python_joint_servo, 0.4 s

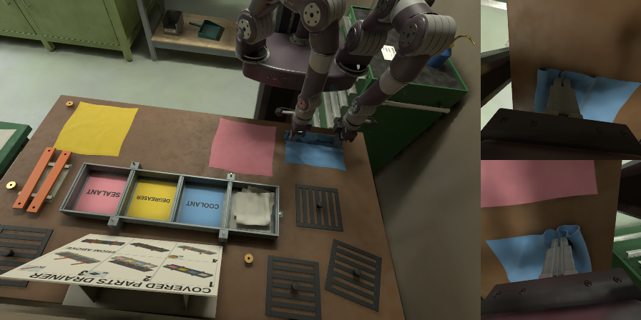R joints -47 21 59 92 13 8 -56, 250 24 17, -4 1 -100, -100 0 4, 2. L joints 6 25 52 118 2 -12 -98, 246 212 17, -4 0 -100, 100 0 -4, 2. Torso joints 802. Base. Camera 890 -208 812, -53 2 -85, -9 99 8
right.servo_j([-0.818, 0.375, 1.032, 1.609, 0.221, 0.147, -0.974])
right.gripper.move(0.002)
left.servo_j([0.109, 0.439, 0.901, 2.057, 0.036, -0.217, -1.714])
left.gripper.move(0.002)
torso.move(0.802)
base.move(0.000, 0.000, 0.000)

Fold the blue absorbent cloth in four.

right.servo_j([-0.822, 0.301, 0.977, 1.700, 0.151, 0.178, -0.898])
left.servo_j([0.109, 0.338, 0.859, 2.145, 0.033, -0.169, -1.710])
left.gripper.move(0.001)
